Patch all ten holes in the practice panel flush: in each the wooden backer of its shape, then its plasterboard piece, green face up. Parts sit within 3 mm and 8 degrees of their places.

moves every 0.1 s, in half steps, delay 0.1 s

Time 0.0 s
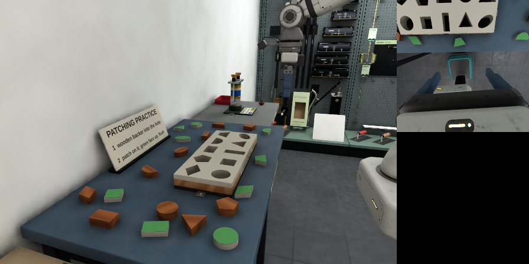C518 R567542474501600500529500596110e643454430

hold
R488498499
R470496499500502500500
R446492501500504500500
R427490502500504500500
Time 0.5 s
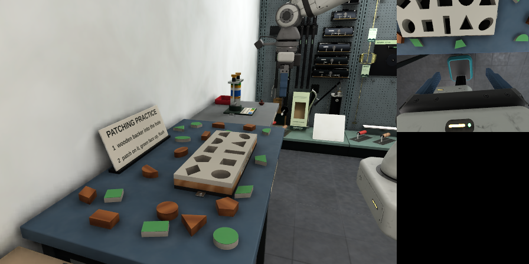C518 R563542474501600500530500595110e641455431

R411488503500506500500
R403486503500506500500
R400486502501508502500
R397486501499508503500
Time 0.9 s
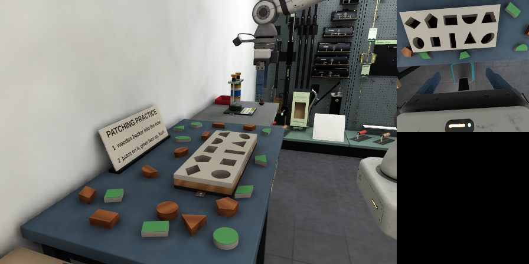C518 R544539474501600500534500594110e628457437

R397486501499506503500
R398486503501506502500
R409488502501506502500
R426488500
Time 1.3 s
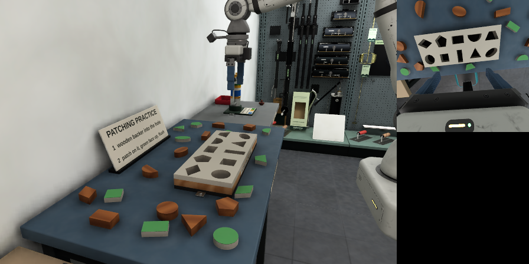C518 R523536475501600500538500592110e611462442

R448492500500504500500
R467494501
R483498502
R494498501
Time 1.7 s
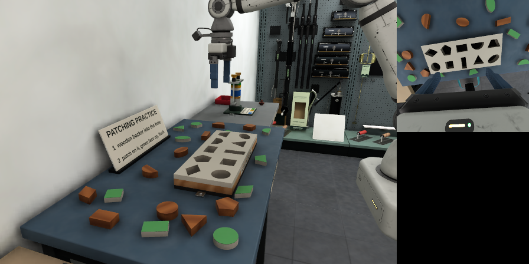C518 R513535475501600500541499591110e600467444

hold
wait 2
B501500500
B506500500
B514500500
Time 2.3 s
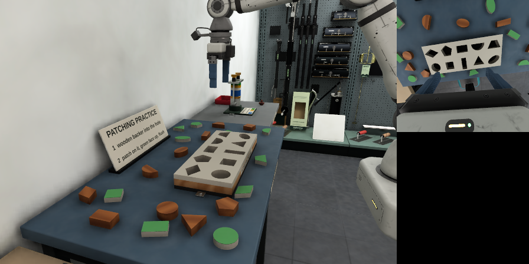C518 R512534475500600500541500591110e599468444

B523500500
B531500500
B538500500
B542500500
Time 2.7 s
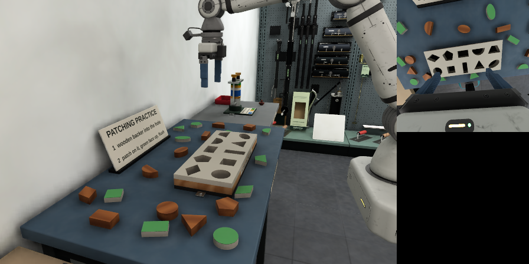C518 R504534478500600500541500591110e591468447

B543500500
B541500500
B538500500
B532500500
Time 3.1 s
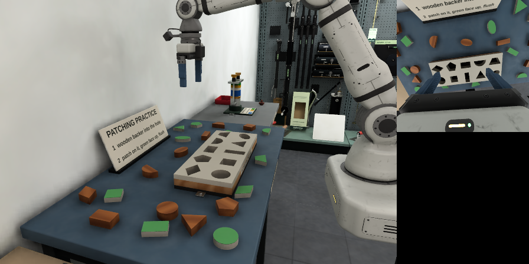C518 R487535483501600500541500591110e574468452

B524500500
B515500500
hold
hold
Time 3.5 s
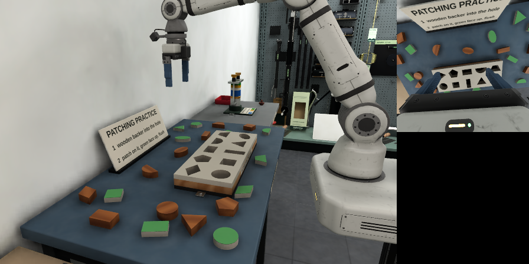C518 R477535486501600500541500591110e564468455

hold
hold
hold
hold
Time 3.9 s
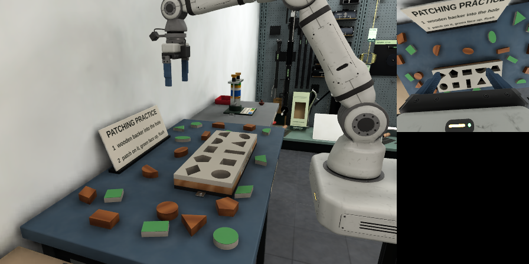C518 R477534486500600500541500591110e564468455

R502518504500502500500
R502538508500506500496
R503562514500508500500
R503576519500510500500
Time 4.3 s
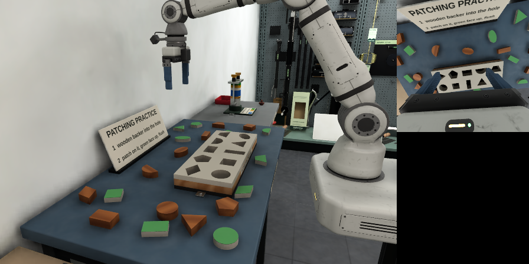C518 R477538486501600500542500591110e563468455

R504590521500512500500
R503598519500512500496
R503600519500512500500
R503600519500512500496
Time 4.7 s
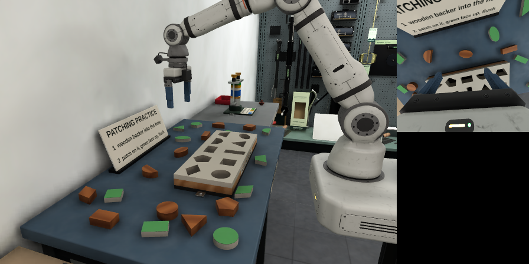C518 R478557490501600500549500587102e560471458

R504600516500512500500
R502598512500512500496
R502582508501510502500
R503562505501508502496
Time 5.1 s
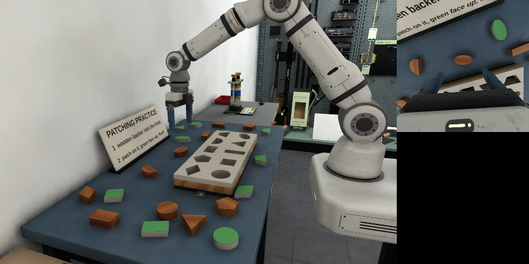C518 R478578494501600500557499582094e553476462

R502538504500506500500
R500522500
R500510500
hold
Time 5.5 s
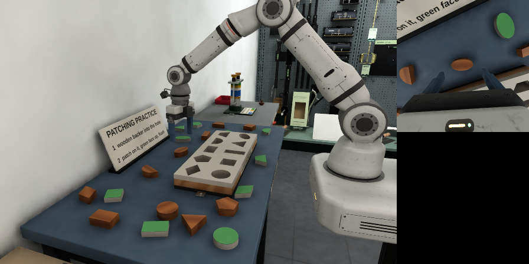C518 R478587494501600500561499580090e550479464

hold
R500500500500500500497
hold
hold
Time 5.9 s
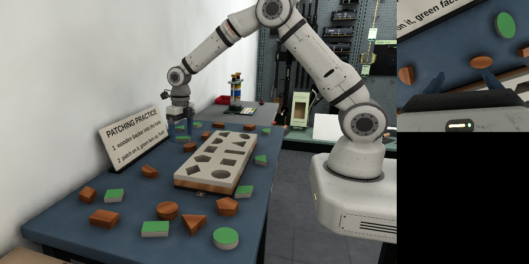C518 R478588494501600500561499580090e550479464

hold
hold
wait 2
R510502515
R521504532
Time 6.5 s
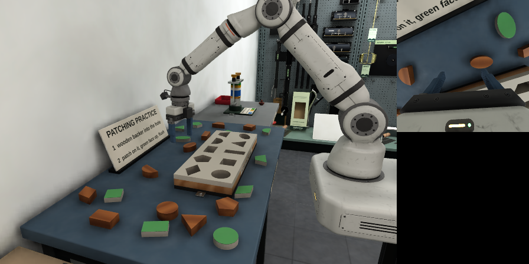C518 R478588494501600500561499580087e550479464

R527504540
R525504539
R525506539
R524510537
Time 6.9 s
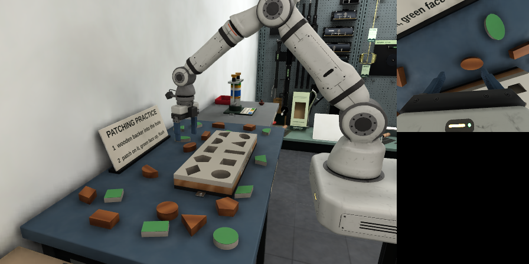C518 R483589502501600500561500580087e552479467

R515522524500502500500
R506538508
R500548500
R500546500500500500496
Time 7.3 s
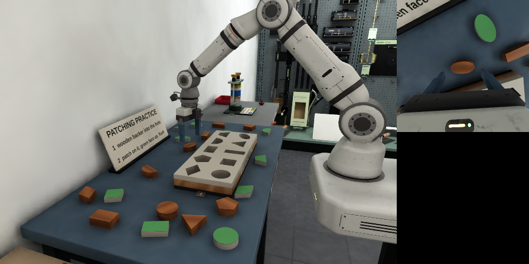C518 R486593507501600500561500579087e552481471

R500528500
R502512499
R500502500501500502496
R500500500500500500496
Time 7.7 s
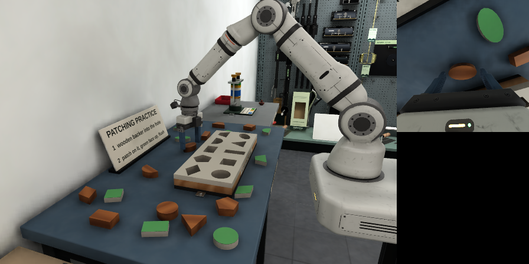C518 R486600507501600499561500579083e549483472

R500500500500500500496
R500500500500500500496
R500498500500500500496
R500498500500500500496
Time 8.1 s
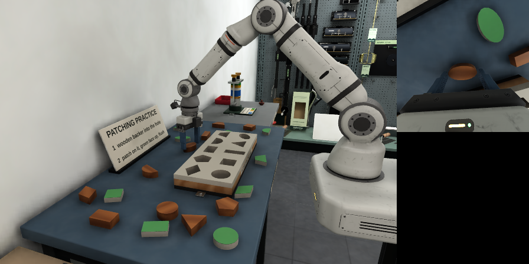C518 R486600507501600500561500579075e549483472

R500500500500500500496
R500500500500500500496
R500500500500500500496
R500496500
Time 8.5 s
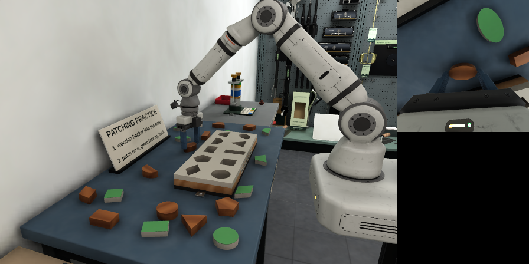C518 R486600507501600500561500579069e549483472

R502480499500500500496
R507460501500498500500
R523440502500490500500
R542432503500482500500
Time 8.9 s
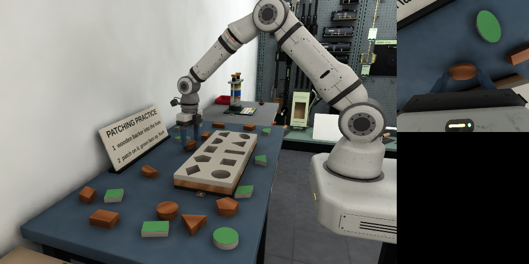C518 R487596507501600500561500580068e551481471

R567438504500472500500
R589452506500464500500
R601470509500458500500
R606484509499456498500
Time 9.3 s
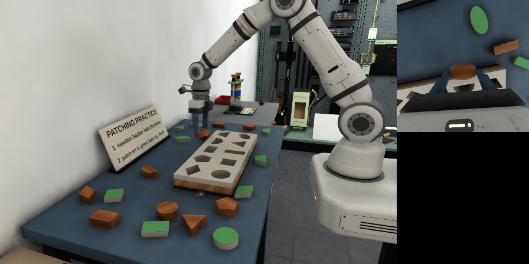C518 R499584508500600500544500590068e564471468

R606494509501456497500
R606498509502454499500
R606500509500454500500
R603504508499456498500
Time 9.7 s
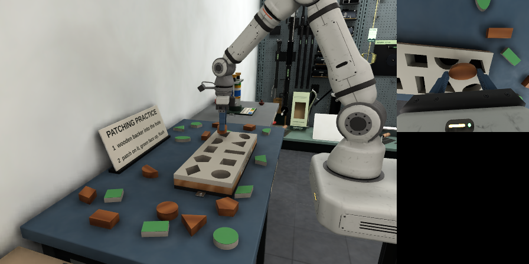C518 R522582509500600500513500599068e577464465

R587510507501464497500
R564514505501472497500
R535514502500484500500
R514514502500494500500
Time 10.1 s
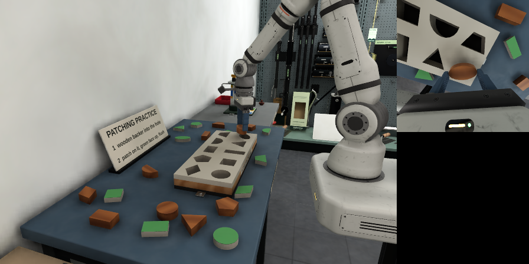C518 R540584511500600499487501599068e586461463

R503510501
hold
hold
R500500500
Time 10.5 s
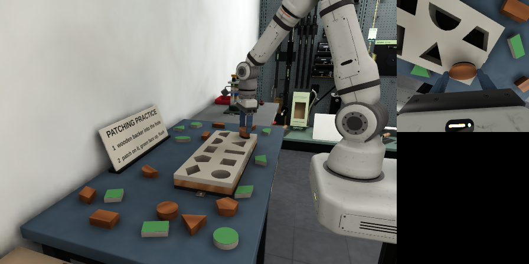C518 R542586511500600499484501599068e586461464

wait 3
R500500500
R500504500
R501506502
R501508502
R500510500
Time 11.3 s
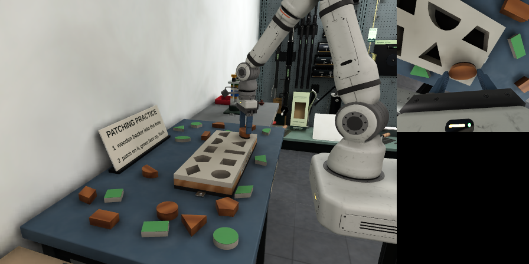C518 R542587511500600499484501599068e586461465

R502510499
R502510499
R502510499
R500500500
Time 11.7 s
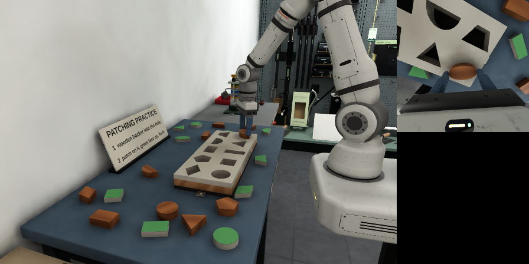C518 R542588511500600499484501599068e585462466

hold
hold
hold
hold
